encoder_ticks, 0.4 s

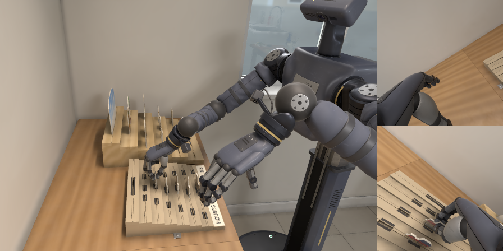R joints 45 14 -53 85 10 -83 59, 624 -61 909, 4 0 -100, 99 -17 4, 0, tips 15 40 124, 23 53 125, 7 54 125, -10 42 56, -22 42 51. L joints 69 65 -46 106 67 -86 33, 556 352 1163, 0 0 -100, -100 0 0, 96, tips 15 12 123, 21 -106 124, 4 -106 125, -13 -107 122, -28 -104 102. Torso joints 762. Base. Camera 807 781 1549, -30 -84 -45, -95 31 6
2562,2203,1441,3017,2160,1107,2719,0,15,40,124,23,53,125,7,54,125,-10,42,56,-22,42,51,2836,2788,1525,3250,2808,1074,2419,96,15,12,123,21,-106,124,4,-106,125,-13,-107,122,-28,-104,102,762,0,0,2048

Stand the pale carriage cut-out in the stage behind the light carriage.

2557,2198,1440,3001,2157,1114,2722,0,17,56,117,22,45,122,6,48,121,-11,42,57,-22,42,51,2836,2787,1525,3250,2808,1074,2419,96,15,12,123,21,-106,124,4,-106,125,-13,-107,122,-28,-104,102,762,0,0,2048
